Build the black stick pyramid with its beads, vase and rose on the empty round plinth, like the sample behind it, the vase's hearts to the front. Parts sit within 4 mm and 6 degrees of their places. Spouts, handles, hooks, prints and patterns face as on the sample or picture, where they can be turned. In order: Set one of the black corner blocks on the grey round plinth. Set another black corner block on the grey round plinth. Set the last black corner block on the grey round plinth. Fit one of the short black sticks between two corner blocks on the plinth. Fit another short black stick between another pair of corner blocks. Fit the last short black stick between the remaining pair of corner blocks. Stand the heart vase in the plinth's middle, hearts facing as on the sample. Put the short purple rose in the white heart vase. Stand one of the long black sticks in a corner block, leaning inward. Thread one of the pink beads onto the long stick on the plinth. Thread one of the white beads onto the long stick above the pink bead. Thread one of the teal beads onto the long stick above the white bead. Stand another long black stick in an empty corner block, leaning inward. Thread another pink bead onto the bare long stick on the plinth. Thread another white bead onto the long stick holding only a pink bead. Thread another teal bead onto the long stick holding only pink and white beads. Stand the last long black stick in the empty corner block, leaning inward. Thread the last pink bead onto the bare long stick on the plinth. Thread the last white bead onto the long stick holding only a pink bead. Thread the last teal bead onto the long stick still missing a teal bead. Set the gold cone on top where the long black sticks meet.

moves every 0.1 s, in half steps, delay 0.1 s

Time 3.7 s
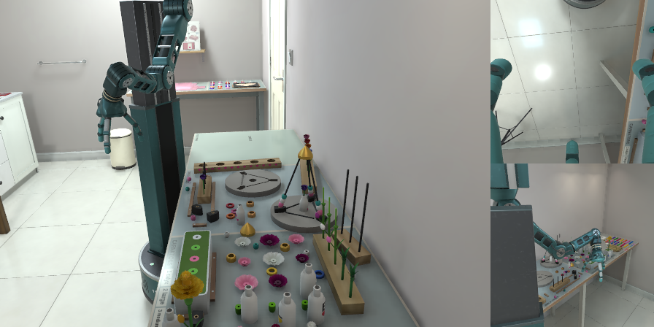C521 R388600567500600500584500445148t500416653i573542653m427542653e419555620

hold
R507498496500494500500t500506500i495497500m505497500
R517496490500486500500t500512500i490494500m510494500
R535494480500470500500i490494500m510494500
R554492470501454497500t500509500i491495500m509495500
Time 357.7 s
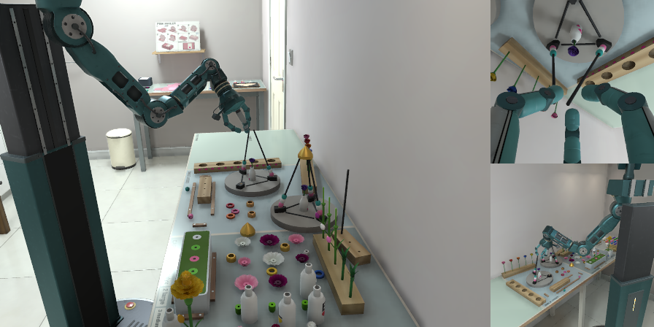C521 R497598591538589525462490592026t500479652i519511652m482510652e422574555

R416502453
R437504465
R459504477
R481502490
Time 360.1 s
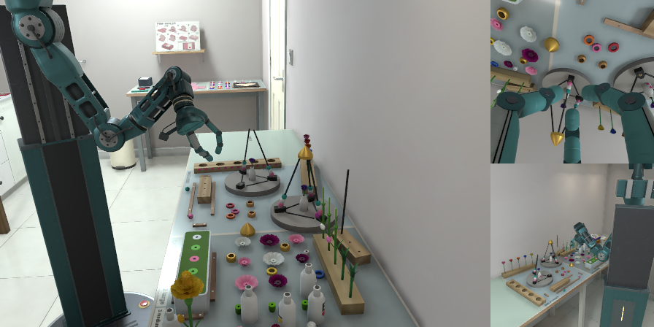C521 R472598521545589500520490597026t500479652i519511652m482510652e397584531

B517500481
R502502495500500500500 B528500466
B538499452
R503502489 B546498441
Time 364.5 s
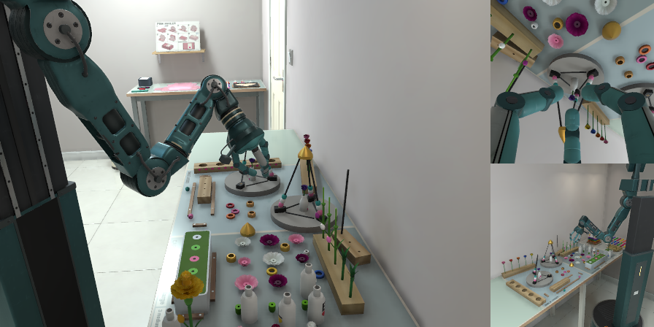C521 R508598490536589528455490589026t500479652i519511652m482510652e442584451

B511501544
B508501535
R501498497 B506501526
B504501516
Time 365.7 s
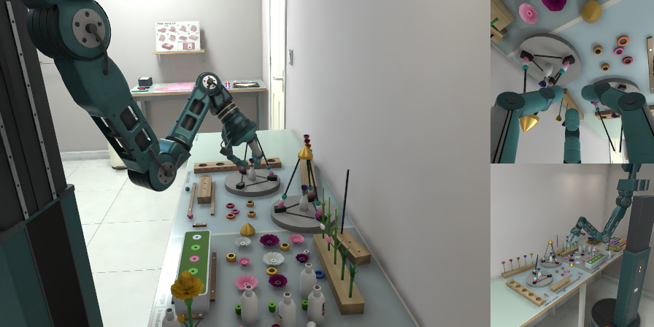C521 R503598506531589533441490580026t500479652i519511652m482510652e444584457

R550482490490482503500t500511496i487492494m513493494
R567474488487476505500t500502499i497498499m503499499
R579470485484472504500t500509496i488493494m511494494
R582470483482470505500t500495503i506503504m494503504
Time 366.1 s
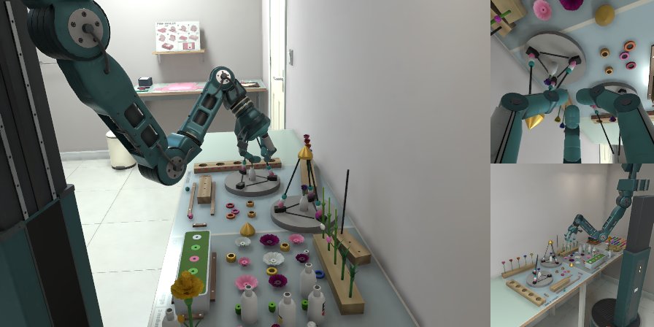C521 R512595504525592531432494573009t500486650i511506649m489506649e452580459

R581468480482470505500i505503503
R581466480484470504500t500493503
R578466479486470503500
R580466478484470504500
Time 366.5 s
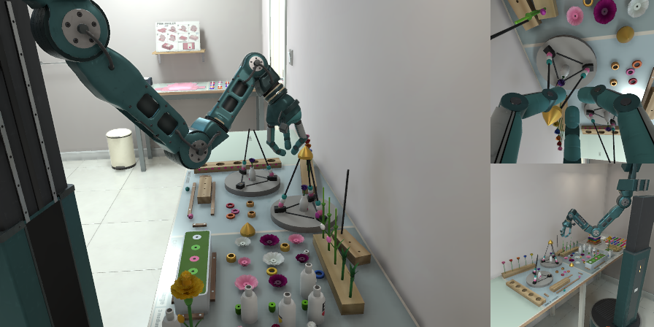C521 R530588499514596523417499556019t500482652i515509652m485509652e466571462

R580468478484468504500
R577468477486468503500
R577466477485470502500
R577464477485470502500
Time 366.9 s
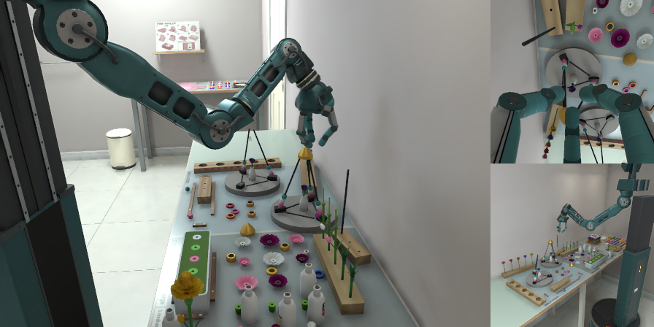C521 R547581494506599514406501535021t500481652i516509652m484509653e480560463

R570470477486470503500
R561480477486472503500
R542494485489480501500
R521506493494488501500
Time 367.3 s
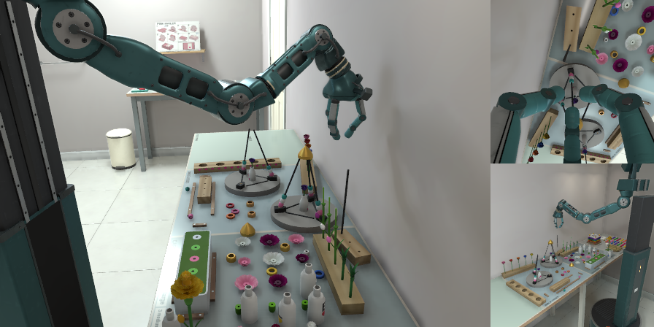C521 R562575489501600503401500513021t500481652i516509652m484509653e491545462

R506508499
hold
hold
hold
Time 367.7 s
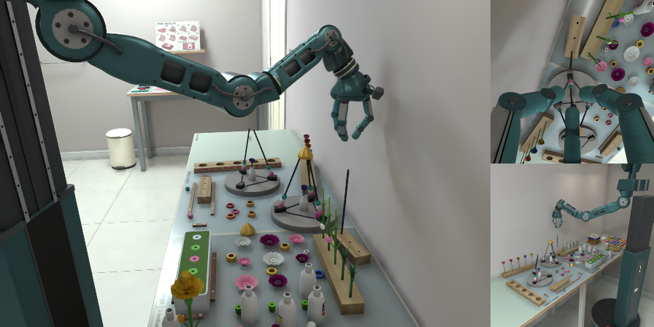C521 R565576488500600500400500507021t500480652i516509652m484509653e493543462

R502512499
R503528496
R503548496
R504562495
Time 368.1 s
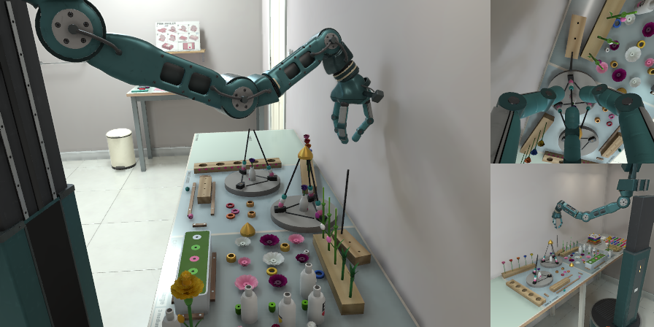C521 R566578488500600500400500507021t500480652i516509652m484509653e492544462

R503568494
R503570494
R503568496
R501564497
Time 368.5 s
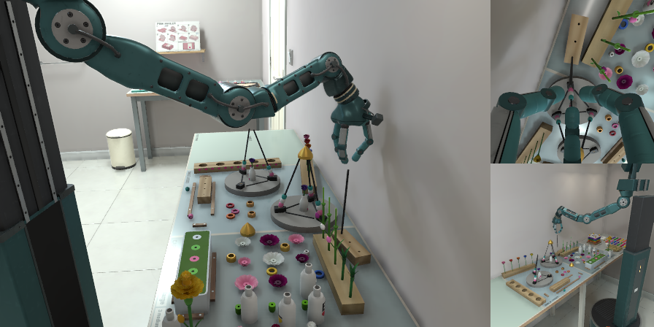C521 R566593487500600500400500507021t500480652i516509652m484509653e491548460

R500562500
R500560500
R500558500
R500554500
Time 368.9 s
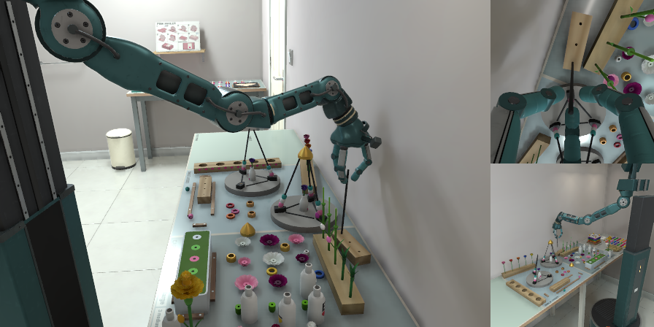C521 R566607487500600500400500507021t500480652i516509652m484509653e490550459

R500540500
R500524500
R500510500
hold
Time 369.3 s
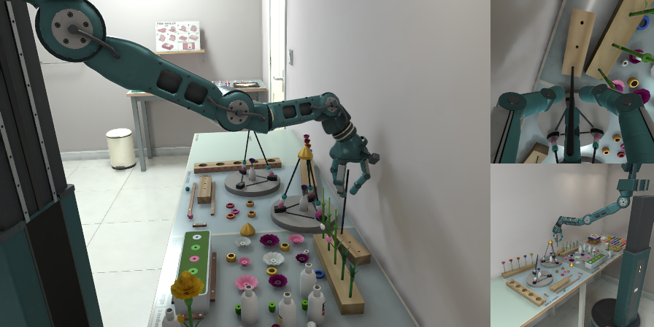C521 R566616487500600500400500507021t500480652i516509652m484509653e490550460

hold
R500500500t500503500i498499500m503498500
R500500500500498500500t500505500i496498500m505497500
R500500500
Rt500505500i496498500m505497499
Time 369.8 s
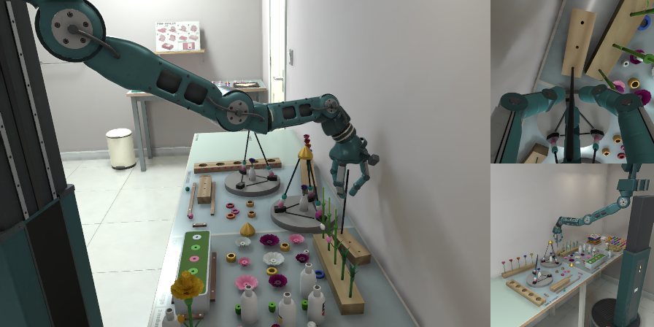C521 R566616487500600500400500507017t500483652i515509652m486508653e490550460

Rt500505500i496498500m505497499
Rt500505500i496498500m505497500
Rt500505500i496498500
Rt500505500i496497500m504498500
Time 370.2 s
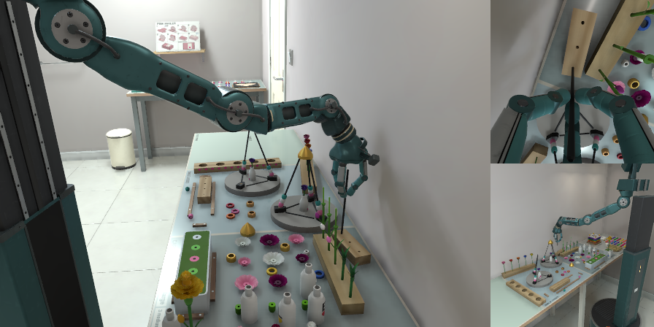C521 R566616487500600500400500507005t500489652i510506652m491505652e490550459

Rt500501499i498499499m502499499
Rt500504497i493496496m507496495
Rt500508495i488493492m512493492
Rt500511494i486492491m514492491
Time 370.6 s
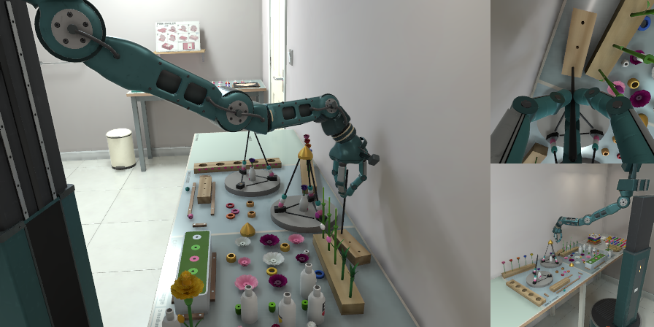C521 R566616487500600500400500507002t500490652i509505653m493504653e490550459

Rm513493492
Rt500510495i487493492
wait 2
R500484500
R502466499
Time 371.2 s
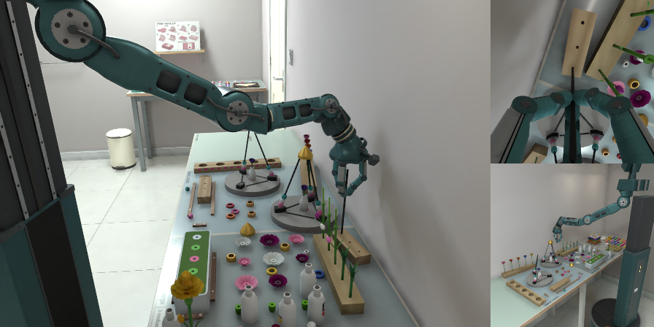C521 R566616487500600500400500507000t500491652i508505652m494504652e490550459

R500450500
R494440501
R469448515502502503500
R444462527501502506500
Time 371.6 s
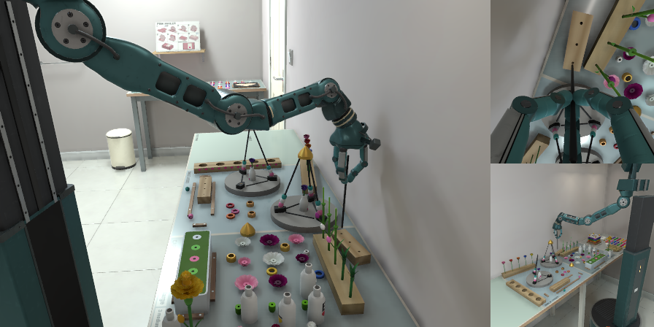C521 R565605487500600500400500507000t500491652i508505652m494504652e489551459

R423476530499500510500
R411484520495500512500
R408490496491498512500
R411492472487498510500
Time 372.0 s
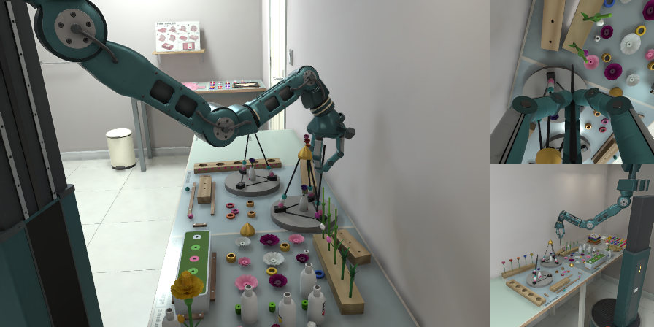C521 R548600492494600499400494507000t500491652i508505652m494504652e481559461

R417490450483496507500
R425490439482496505500
R432490437482496505500
R437490441481496504500
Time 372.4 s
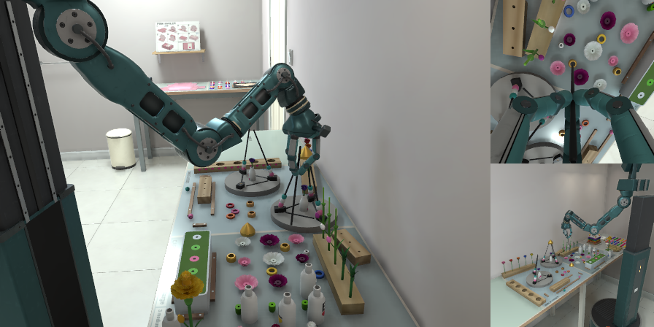C521 R530597481490599487401491506000t500491652i508505652m494504652e471570458

R453494457486498503500
R471496473490500503500
R488498486
hold
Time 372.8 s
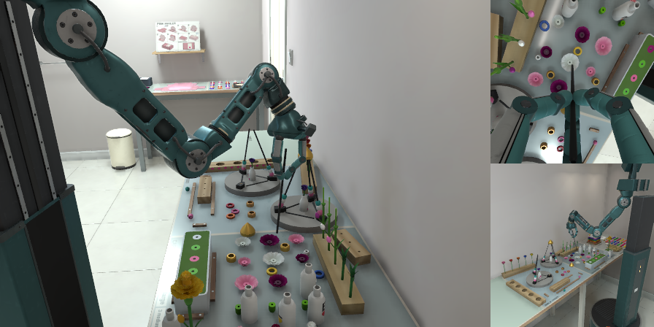C521 R521596472489597479401490505000t500491652i508505652m494504652e465575455

hold
R500500500
hold
B499500498
B496500493
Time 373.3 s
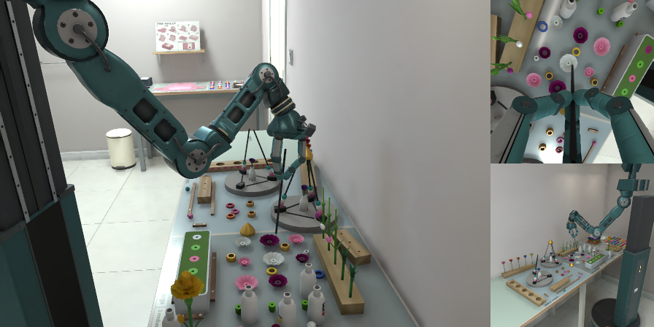C521 R521596472488597478401489505000t500491652i508505652m494504652e465575455

B491500485
B487500476
B482500468
R496498497 B478501461
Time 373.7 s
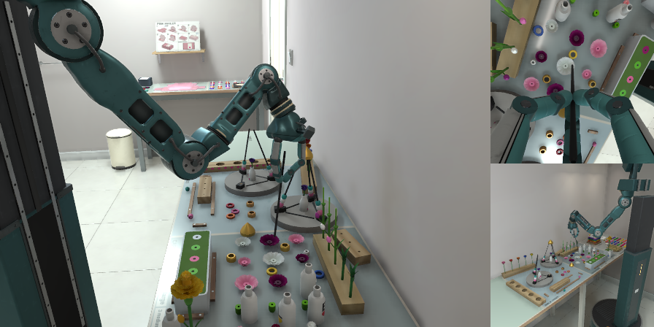C521 R520596468487597479401489510000t500491652i508505652m494504652e463575454

B474501454
B471501449
R500500500 B467502443
B464502436
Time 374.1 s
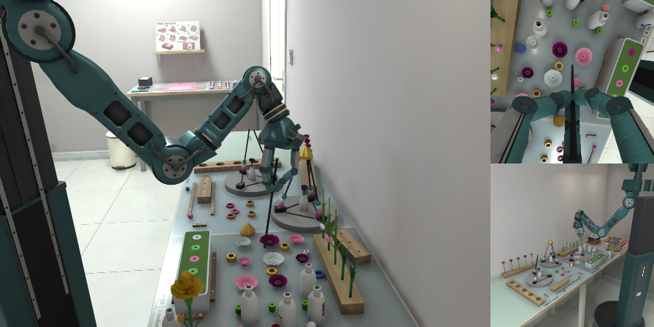C521 R513596454485597481403489523000t500491652i508505652m494504652e454575448

Ri487492491m511493493 B461502432
B459503428
B457503423
B456503422
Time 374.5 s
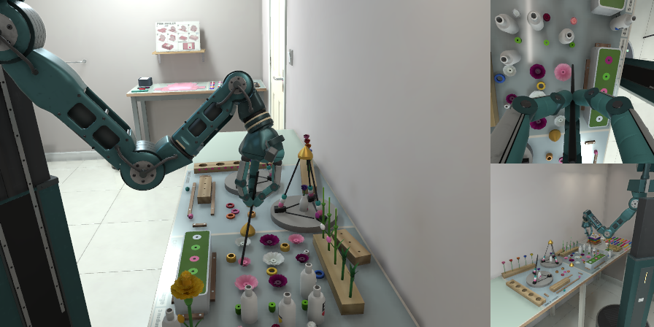C521 R499596436481597484410489542000t500491652i508505652m494504652e441575442

R500500500 B455503421
B454504418
B454504417
B454504419
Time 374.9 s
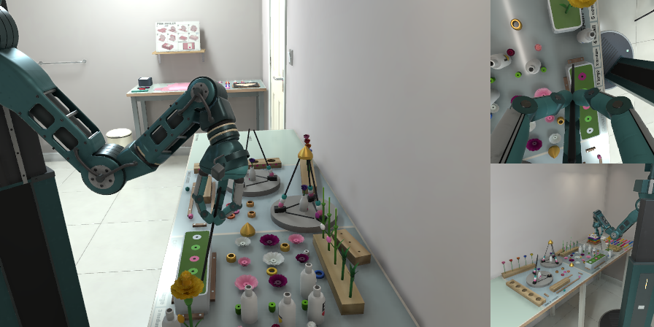C521 R478596419478597490423489563000t500491652i508505652m494504652e423575439

B454504422
B456504423
Ri488492492 B458503426
Ri488492492 B460503430
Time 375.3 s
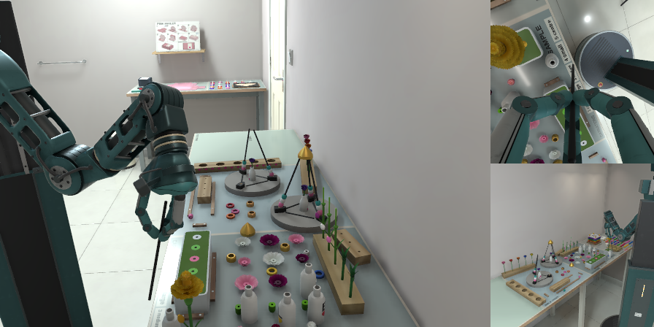C521 R454596407476597495441489580000t500491652i508505652m494504652e405575440

Ri488491492 B462503434
B464503437
R503500501 B468502444
Ri488491492m511493493 B472502451
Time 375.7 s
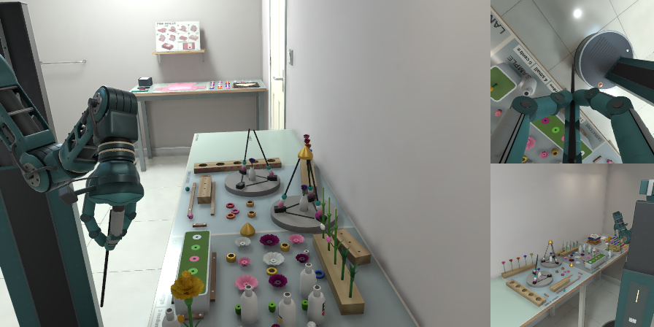C521 R431596402475597500459489591000t500491652i508505652m494504652e391575445

Ri488491492m511493493 B476502458
Ri488491492m511493493 B479502464
Ri488491492m511493493 B483501472
Ri488491492m511493493 B488501480
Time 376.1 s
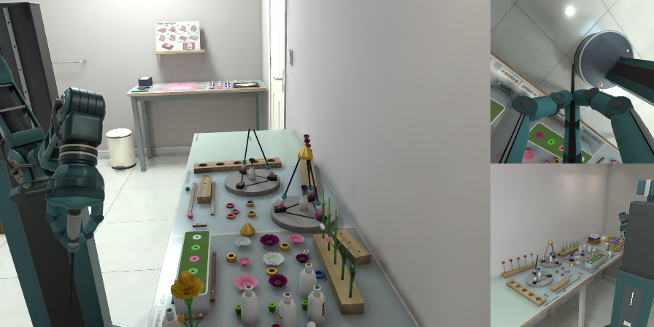C521 R417596402476597504472489595000t500491652i508505652m494504652e382575449

R501500502i488491492m511493493 B493501487
Ri488491492m511493493 B497501493
Ri488491492m511493493 B495501502
Ri488491492m511493493 B488501514
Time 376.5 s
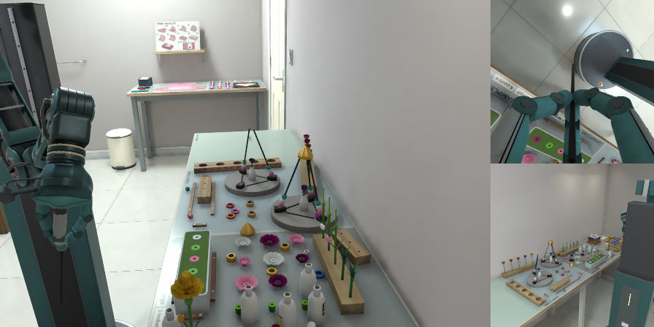C521 R412596403476597505476489596000t500491652i508505652m494504652e380575452

Ri488491492m511493493 B479500530
R500496509i488491492m511493493 B471500546
R502496512i488491492m511493493 B463499559
R502496508498498501500i488491492m511493493 B456498570
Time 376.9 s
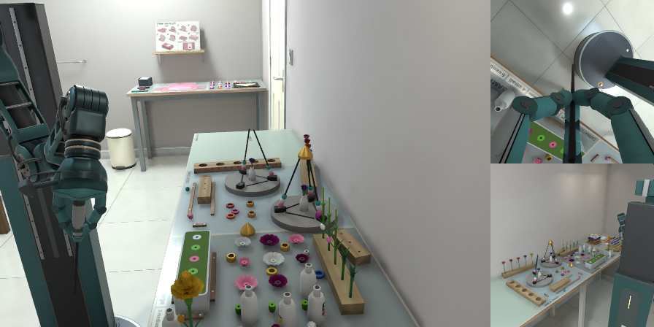C521 R418596415476597504470489595000t500491652i508505652m494504652e382575462

R502498503i488491492m511493493 B451496578
Ri488491492m511493493 B447496583
Ri488491492m511493493 B445495583
Rt500510494i488491492m511493493 B446495582
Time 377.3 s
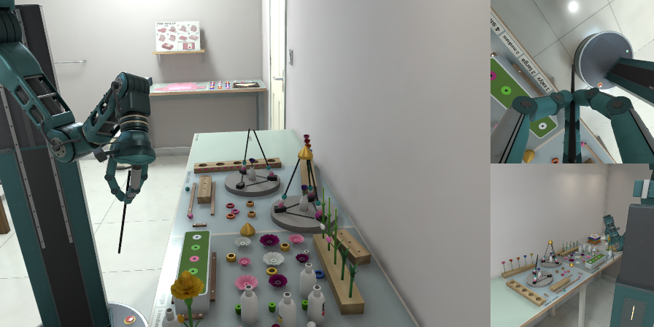C521 R431596454475597498450489586000t500491652i508505652m494504652e386575493

Ri488491492m511493493 B447495579
Ri488491492m511493493 B450495573
Rt500510495i488491492m511493493 B455496565
Ri488491492m511493493 B461496555
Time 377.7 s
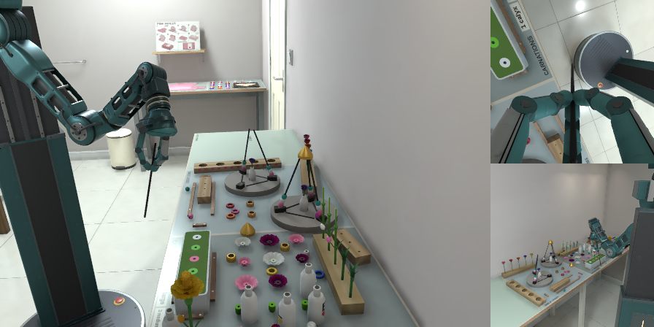C521 R434596500476597492432489572000t500492651i508505652m494504652e382575526

R499502494502500499500i488491492m511493493 B468497544
Ri488491492m511493493 B476497531
Ri488491492m511493493 B486498517
Ri488491492m511493493 B496498506
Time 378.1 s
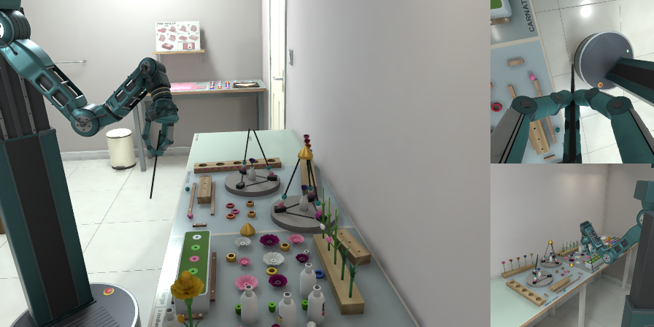C521 R431596528478597489422490562000t500491652i508505652m494504652e376575546

R502502492i488491492m511493493 B505498507
Ri488491492m511493493 B515498520
R503502498i488491492m511493493 B525499537
Ri488491492m511493493 B534500554
